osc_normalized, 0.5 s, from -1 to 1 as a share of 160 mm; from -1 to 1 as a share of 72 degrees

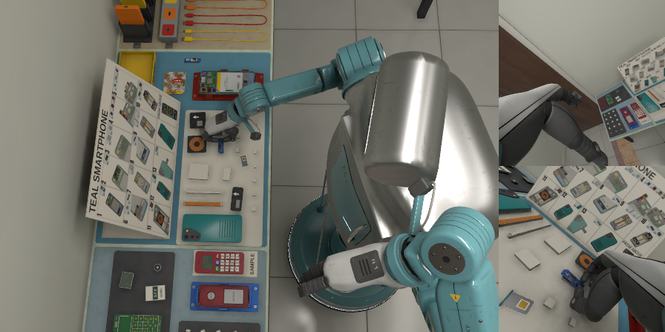R 384 -316 828, 2 12 -99, 98 -21 0, 4, tips 18 33 106, 18 60 107, 6 43 71. L 256 198 1483, 0 0 -100, -100 0 0, 96, tips 15 12 123, 21 -106 124, 4 -106 125. Base. Camera 387 268 2296, -4 -32 -95, -97 24 -4

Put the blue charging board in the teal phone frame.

[-0.003, 0.003, 0.108, 0.000, 0.000, 0.000, 1.00, 0.000, 0.000, 0.000, 0.000, 0.000, 0.000, 0.001, 0.000, -0.027, 0.000, 0.000, 0.000, 0.000, 0.000, 0.000, -1.00, 0.000, 0.000, 0.000, 0.000, 0.000, 0.000, 0.000, 0.000, 0.000, 0.000, 0.000, 0.000]
